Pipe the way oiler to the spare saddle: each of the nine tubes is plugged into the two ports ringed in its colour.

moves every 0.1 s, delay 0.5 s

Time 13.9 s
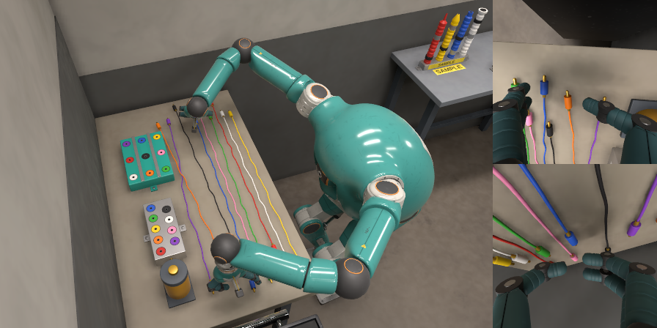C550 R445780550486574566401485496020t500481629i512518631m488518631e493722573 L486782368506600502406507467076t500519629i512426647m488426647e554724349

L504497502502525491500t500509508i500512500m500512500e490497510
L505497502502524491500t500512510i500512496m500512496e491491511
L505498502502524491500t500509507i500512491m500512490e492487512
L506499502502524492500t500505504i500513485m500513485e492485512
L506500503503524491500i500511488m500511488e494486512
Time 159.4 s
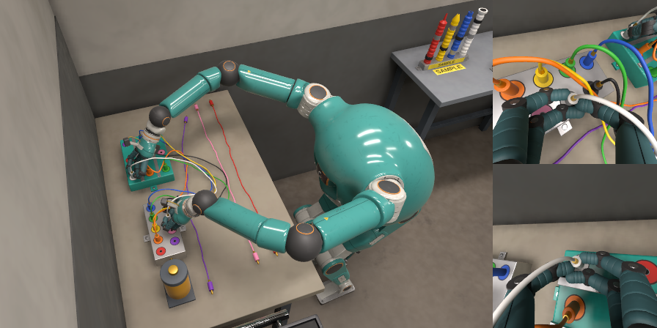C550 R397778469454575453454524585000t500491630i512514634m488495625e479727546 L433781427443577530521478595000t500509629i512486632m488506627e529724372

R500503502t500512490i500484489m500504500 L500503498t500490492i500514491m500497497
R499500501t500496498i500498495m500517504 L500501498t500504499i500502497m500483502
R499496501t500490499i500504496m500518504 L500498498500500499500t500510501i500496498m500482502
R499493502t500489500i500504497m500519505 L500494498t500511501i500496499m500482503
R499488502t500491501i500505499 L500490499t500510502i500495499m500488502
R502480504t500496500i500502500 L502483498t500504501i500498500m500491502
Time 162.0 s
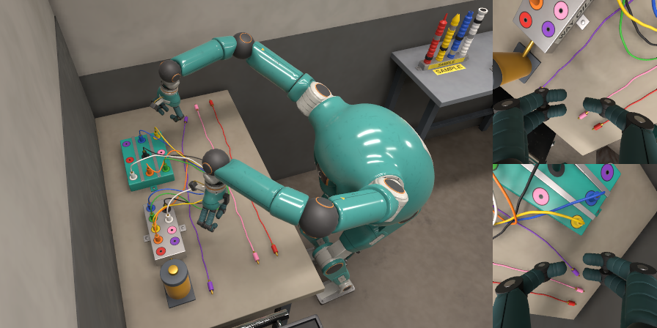C550 R424760528482597519419475553020t500480629i512518630m488518630e492710563 L474762409497598482550517585021t500519630i512481630m488482630e536703376

R519519542520489494500 L529520489485507486500
R518521540518489495500 L527521490486507487500
R516522535516490495500 L523522492487507488500e490507510
R512522525513493496500 L516522494490505491500
R507522514509495497500 L509520497494503494500
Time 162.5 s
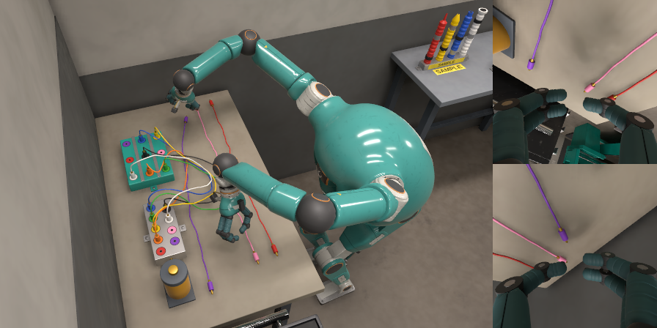C550 R434769552484586549407470523020t500481629i512518630m488518630e498714574 L491770402516587454567525570021t500519630i512481630m488482630e535702379

R503514506 L504512499
L501504500
R500500500 L500500500500500500500
hold
hold
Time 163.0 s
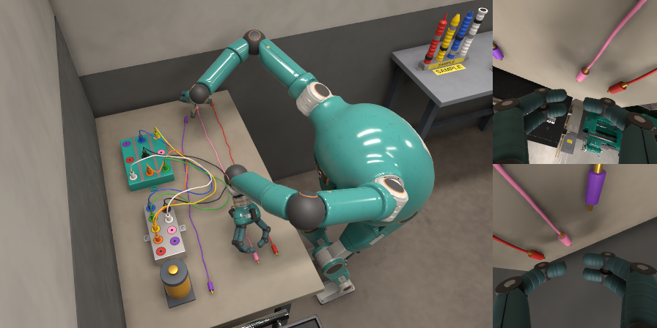C550 R442780571481570569403475498020t500481629i512518630m488518630e503719583 L503781397526570433579524556021t500519630i512481630m488482630e530706383

hold
R500509500e497498496 L500509499
R500517500 L501518499
R500517500 L500520499500501500500
R500514500 L500516500
R500510500 L500510500
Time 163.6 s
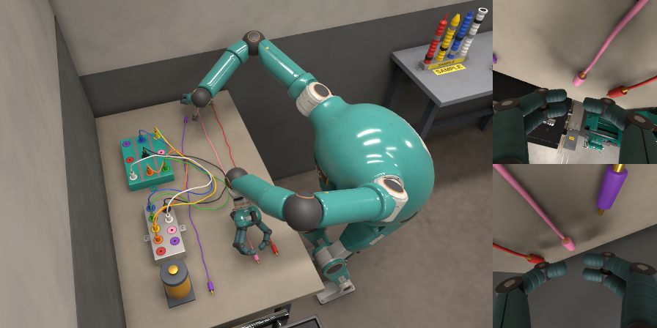C550 R443782572481568570403476496020t500481629i512518630m488518630e503720583 L504783397527569432580523555021t500519630i512481630m488482630e529708384

R500507500 L500507500
hold
R500503500
Rt500500501
hold
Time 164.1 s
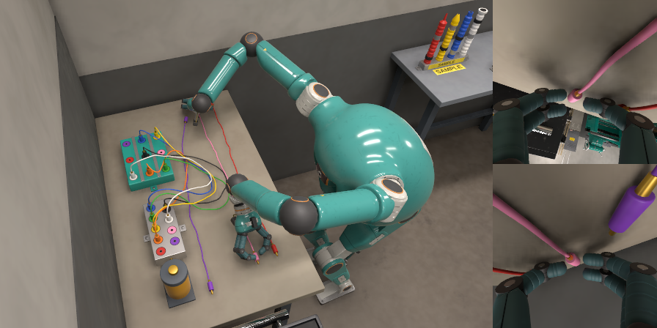C550 R443790572481568570403476497020t500481629i512518630m488518630e501721582 L504791396526569432581523554021t500519630i512481630m488482630e527712384

Rt500503501i500496500m500496500 Lt500497500i500504500m500504500
R499501500t500505500m500495500 L499502500t500496500i500505500m500505500
R499500499i500496500m500495500 L498501501i500505500
Rt500504500i500496500m500495500 L499502501t500497500i500505500m500505500
R500501500t500503500i500496500m500495500 Lt500497500i500505500m500505500
Rt500503500i500496500m500495500 L500503501m500505500
R500502500t500498500i500501500m500495500 Lt500497500i500505500m500505500
